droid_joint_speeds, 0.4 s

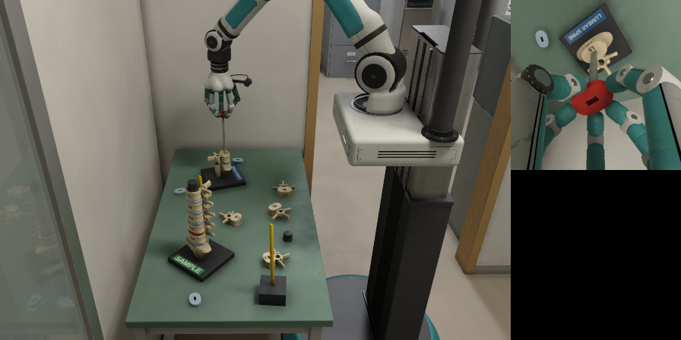R joints 29 32 104 0 43 -50, 526 -259 1016, 1 0 -100, 93 36 1, 26, tips 0 -28 146, 28 -10 146, 11 14 146, -11 14 146, -27 -9 146. Torso joints 788. Base. Camera 396 1250 1679, 1 -86 -51, -100 -1 0

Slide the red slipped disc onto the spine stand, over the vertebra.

[0.00, 0.04, -0.01, 0.02, -0.01, -0.04, 0.93, 0.000, 0.000, 0.000, 0.000, 0.000, 0.000, 0.000, 0.000, 0.000, 0.000, 0.000, 0.000, 0.000, 0.000, 0.000, 0.000, 0.000, 0.000, 0.000]
